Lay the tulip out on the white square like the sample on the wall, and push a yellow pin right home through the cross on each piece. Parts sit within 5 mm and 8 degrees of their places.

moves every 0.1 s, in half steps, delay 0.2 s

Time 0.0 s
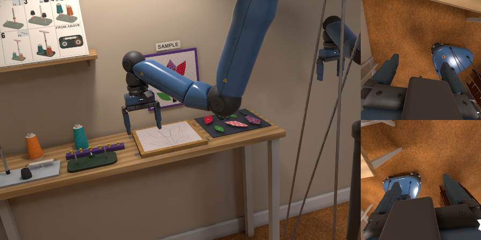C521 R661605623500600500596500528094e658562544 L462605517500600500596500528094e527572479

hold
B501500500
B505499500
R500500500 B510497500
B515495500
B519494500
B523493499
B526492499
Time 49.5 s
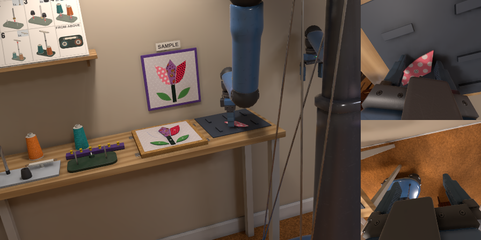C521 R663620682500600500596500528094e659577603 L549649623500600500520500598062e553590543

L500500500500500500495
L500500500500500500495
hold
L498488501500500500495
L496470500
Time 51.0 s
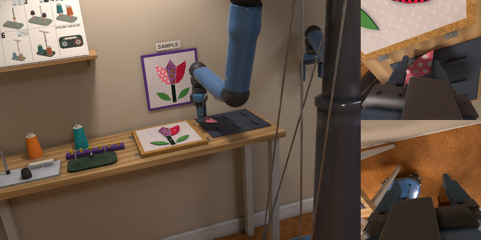C521 R663620682500600500596500528094e659577603 L512639619501600500525500597054e545589545

L395500489501504502500
L396498487501504502500
L396498487501504502500
L397498488501504502500
L397500488498504501500
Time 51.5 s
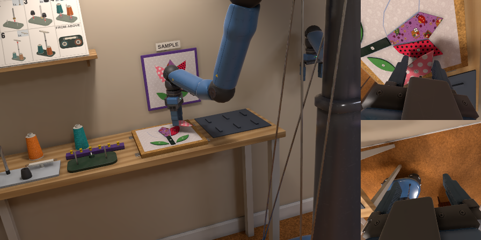C521 R663620682500600500596500528094e659577603 L483639616501600500528499596054e533585551

L399504488498504501500
L416512490
L444522493
L473520496501500502500
L493508499
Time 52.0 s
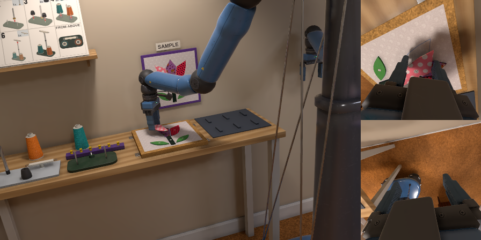C521 R663620682500600500596500528094e659577603 L458641613501600500531500595054e517577558

L500500500
hold
hold
L499512498
L499522498
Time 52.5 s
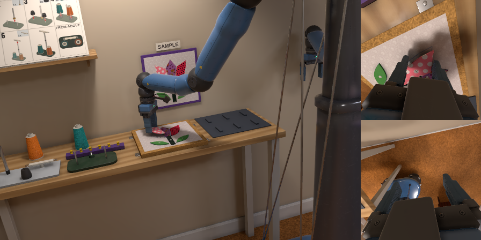C521 R663620682500600500596500528094e659577603 L456643612500600500531500595054e514576559

L499522498
L499516498
hold
hold
L500500500500500500510
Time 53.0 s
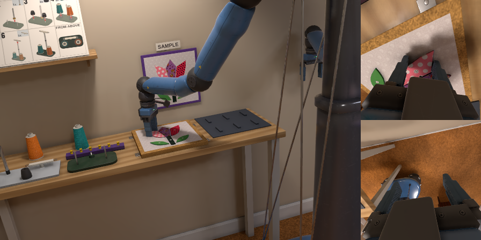C521 R663620682500600500596500528094e659577603 L455648612500600500531500595054e514575559

L500500500500500500505
hold
hold
hold
L500500500
L500498500
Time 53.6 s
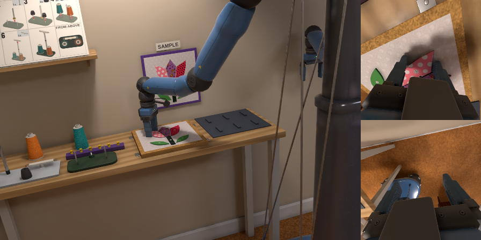C521 R663620682500600500596500528094e659577603 L455648612500600500531500595059e514575559

L500486500
L500468500
L506446499
L515434499
L539446497
L558466499
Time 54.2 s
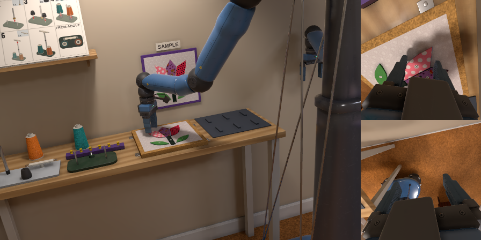C521 R663620682500600500596500528094e659577603 L456641612500600500531500595059e515576558

L554488499
L538504498
L518508500
L504504500
hold
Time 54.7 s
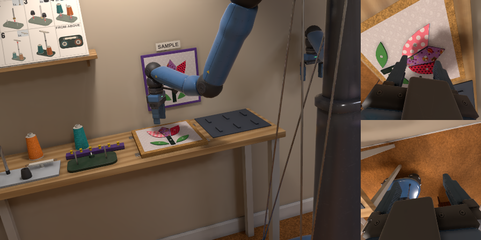C521 R663620682500600500596500528094e659577603 L467633612500600500531500595059e523581555

hold
hold
B500504500
B499512500
B498522499
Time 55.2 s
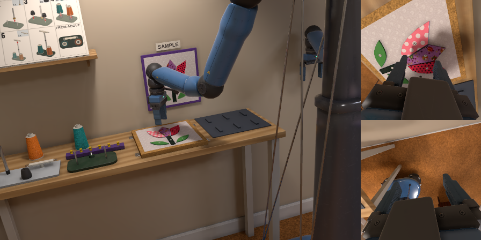C521 R663620682500600500596500528094e659577603 L468634612500600500531500595059e523581555

L494502497 B497530499
B497538499
B496544500
B496549499
B496553499
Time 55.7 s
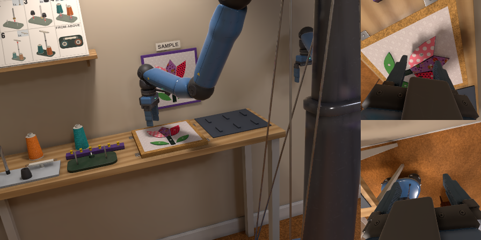C521 R652621677500600500596500527094e648577599 L456633608500600500532500595059e511581550

B496555498
B495557499
B495557499
B495556499
B496553498
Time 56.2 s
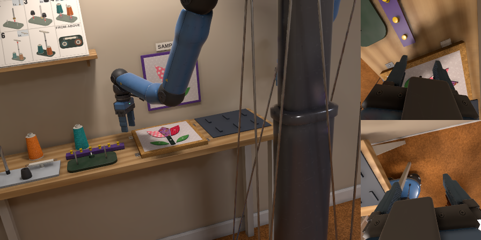C521 R624621667500600500596500527094e620577588 L429634598500600500532500595059e484581540

B496550499
B496544499
B496538499
B497531499
B498523500
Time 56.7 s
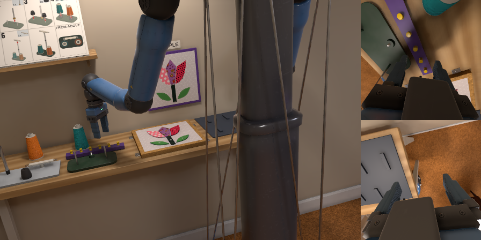C521 R598620656500600500596500527094e594577578 L402634588500600500532500595059e457581530

B499514500
B500506500
hold
hold
hold
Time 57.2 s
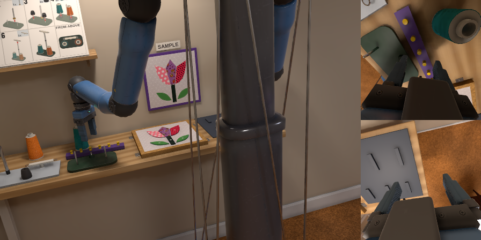C521 R587620652500600500596500526094e583577574 L391634584500600500532500595059e447581527

hold
hold
hold
hold
hold
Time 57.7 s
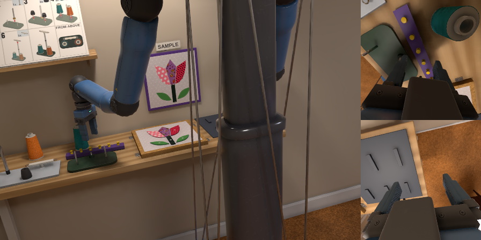C521 R588620652500600500596500526094e583577574 L392634585500600500532500595059e447581527

hold
L498512496500500500463
L493526495
L491540496
L493548495
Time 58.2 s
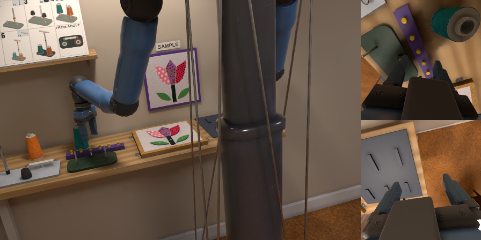C521 R588620652500600500596500526094e583577574 L392635585500600500533500595059e447581527

L496544497
L499532498
L500514500
hold
hold
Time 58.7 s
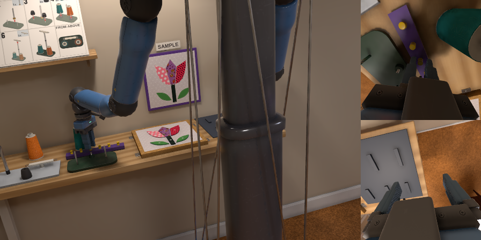C521 R588620652500600500596500526094e583577574 L390646584500600500533500595022e446581527

hold
hold
L502500499500500500478
hold
hold
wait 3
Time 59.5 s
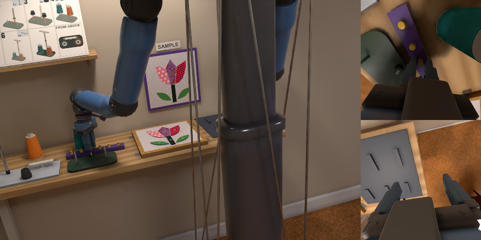C521 R588620652500600500596500526094e583577574 L391646583500600500533500595015e446581526

hold
hold
L500492500
L498478501
L500458500
L503440501
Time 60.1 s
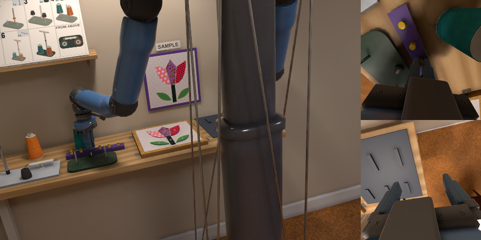C521 R588620652500600500596500526094e583577574 L391645584500600500533500595010e446581526

L528442510
L565462525
L592482533
L599494538
L599500538
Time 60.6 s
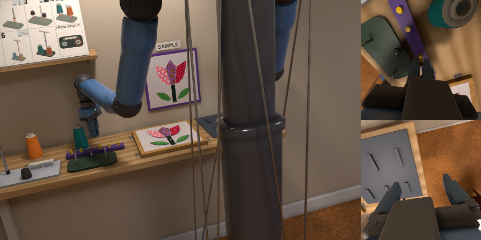C521 R588620652500600500596500526094e583577574 L400633587500600500532500595010e450583526

L599500538
L599502538
L599500538
L598500537
L598500537
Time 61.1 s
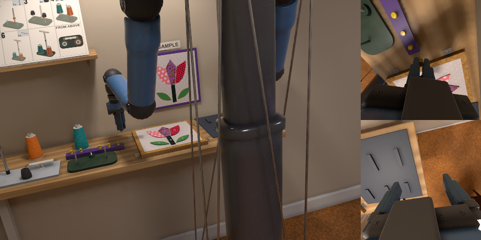C521 R588620652500600500596500526094e583577574 L427633598500600500532500595010e461585527

L599500538
L599498538
L597500539
L596502538
L582508532
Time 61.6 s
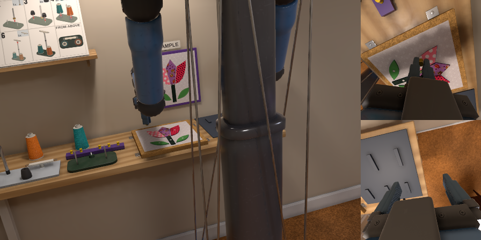C521 R588620652500600500596500526094e583577574 L455633608500600500532500595010e469585530

L556516520
L531514511
L511508503
hold
hold
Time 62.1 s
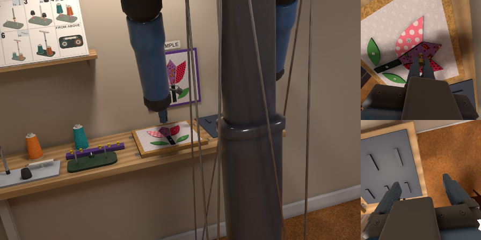C521 R588620652500600500596500526094e583577574 L471635615500600500532500595010e475583535

hold
hold
L497508499
L496518497
L497524499
L499524498
